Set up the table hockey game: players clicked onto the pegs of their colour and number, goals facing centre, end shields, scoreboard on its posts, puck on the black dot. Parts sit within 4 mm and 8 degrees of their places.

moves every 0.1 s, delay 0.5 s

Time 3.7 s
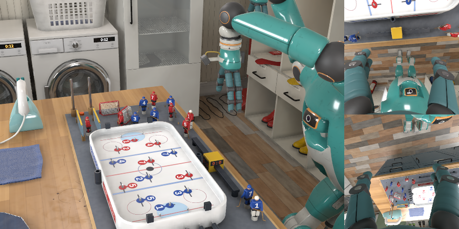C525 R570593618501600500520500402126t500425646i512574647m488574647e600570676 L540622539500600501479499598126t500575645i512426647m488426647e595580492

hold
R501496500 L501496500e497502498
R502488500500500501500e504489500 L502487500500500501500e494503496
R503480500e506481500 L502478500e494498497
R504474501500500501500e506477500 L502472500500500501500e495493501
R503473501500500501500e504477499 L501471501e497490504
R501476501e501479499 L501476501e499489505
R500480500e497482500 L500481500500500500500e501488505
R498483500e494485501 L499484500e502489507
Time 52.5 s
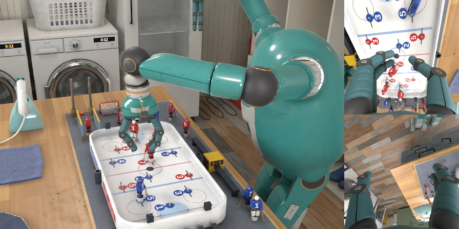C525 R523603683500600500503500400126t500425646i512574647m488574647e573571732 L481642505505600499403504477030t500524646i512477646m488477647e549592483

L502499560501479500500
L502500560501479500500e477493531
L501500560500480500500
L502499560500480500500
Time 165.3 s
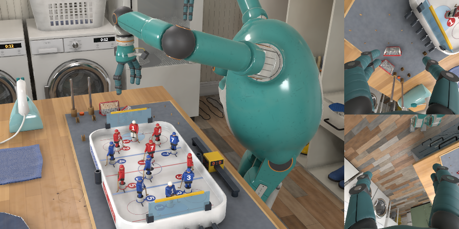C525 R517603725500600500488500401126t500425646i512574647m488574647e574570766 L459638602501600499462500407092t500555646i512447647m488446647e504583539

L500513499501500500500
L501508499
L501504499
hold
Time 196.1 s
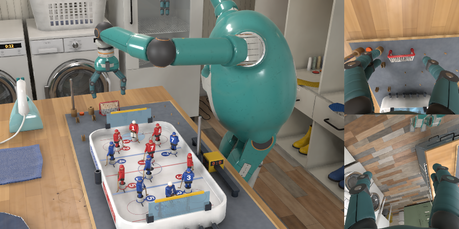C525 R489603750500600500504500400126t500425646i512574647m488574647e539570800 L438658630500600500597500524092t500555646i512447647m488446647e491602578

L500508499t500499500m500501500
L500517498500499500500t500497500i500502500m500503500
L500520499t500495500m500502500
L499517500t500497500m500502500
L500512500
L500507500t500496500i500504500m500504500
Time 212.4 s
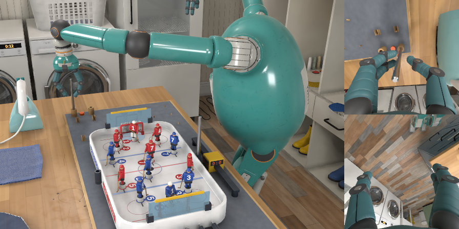C525 R523603753500600500474500403126t500425646i512574647m488574647e585570785 L405653619504600501401504486021t500520645i512481647m488482646e472599592

Lt500495500i500505500m500506500
Lt500495500i500505500m500506500
Lt500495500i500505500m500505500
Lt500498499i500502499m500502499
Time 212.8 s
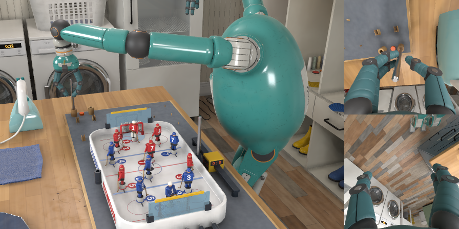C525 R523603753500600500474500403126t500425646i512574647m488574647e585570785 L405653619504600501401504486012t500516645i512487647m488487647e472599592

Lt500498498
Lt500495498i500504498m500504498
hold
L500498500
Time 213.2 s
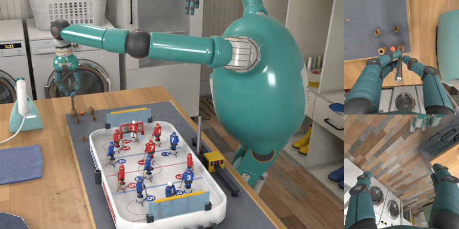C525 R523603753500600500474500403126t500425646i512574647m488574647e585570785 L405653619504600501401504486000t500510646i512492647m488492647e472599592

L500490500
L500480500
L501466499
L502457495
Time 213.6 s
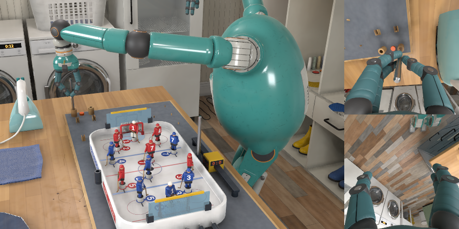C525 R523603753500600500474500403126t500425646i512574647m488574647e585570785 L405653619504600501401504486000t500508645i512494646m488494647e472599592

L505460486
L509471475
L513486462
L517495450e516492448
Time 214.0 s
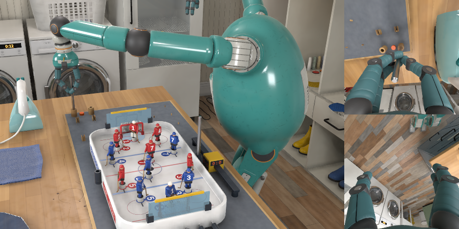C525 R523603753500600500474500403126t500425646i512574647m488574647e585570785 L405649619504600501401504486000t500506645i512495646m488496646e472597593

L519500445
L521499444
L521500443
L520500443
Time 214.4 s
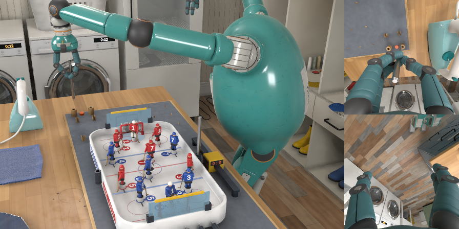C525 R523603753500600500474500403126t500425646i512574647m488574647e585570785 L407633613504600501401504486000t500506645i512495646m488496646e474589590

L520500443
L521500443
L520500444
L520500443
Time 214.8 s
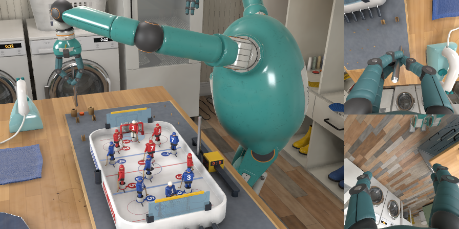C525 R523603753500600500474500403126t500425646i512574647m488574647e585570785 L416631590504600501401504486000t500506645i512495646m488496646e483587567

L520500442
L520500443
L521500443
L521500443
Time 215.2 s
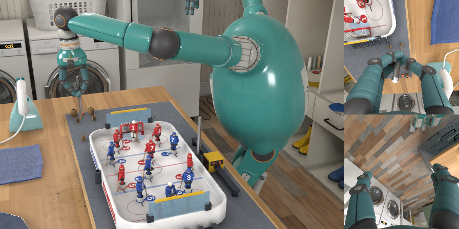C525 R523603753500600500474500403126t500425646i512574647m488574647e585570785 L425632565504600501401504486000t500506645i512495646m488496646e495587551

L521500442
L520501445
L518501450
L515502458
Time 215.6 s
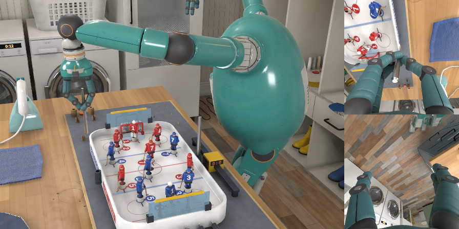C525 R523603753500600500474500403126t500425646i512574647m488574647e585570785 L434632540504600501401504486000t500506645i512495646m488496646e505588542

L510505471
L505509483
L502509493
L501506498
